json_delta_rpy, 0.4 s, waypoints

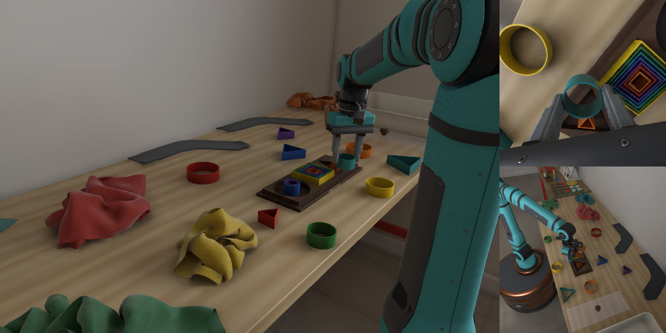R 238 -494 74, -1 0 -100, 86 50 -1, 48. Camera 161 527 462, 29 -87 -39, -94 -33 3

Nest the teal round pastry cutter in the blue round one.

{"arm": {"position": {"x": 85.1, "y": 97.3, "z": 3.1}, "rotation": {"roll": 0.2, "pitch": -0.4, "yaw": 0.0}, "grip": 0.42}}
